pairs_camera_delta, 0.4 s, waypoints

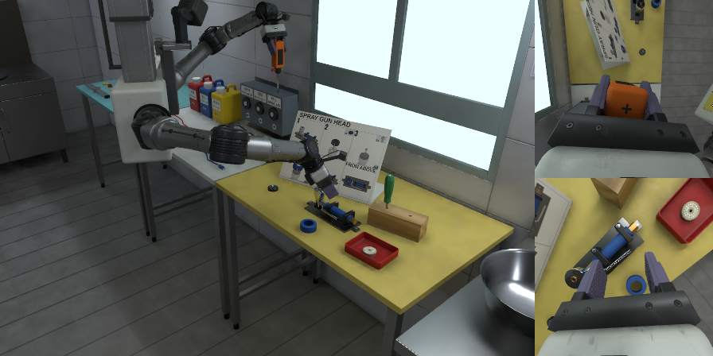R 217 39 1524, 55 74 38, 7 42 -91, 60. L 47 -530 1833, 28 96 -8, -88 23 -42, 42. Base. Camera 884, -1 -89 -46

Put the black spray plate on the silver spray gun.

R: position x=-69 y=-46 z=+92 rotation rx=+1.0 ry=-9.0 rz=-3.3 | L: position x=+0 y=-1 z=+0 grip=-16 | base forward=+0 left=+0 turn_left=+0.0
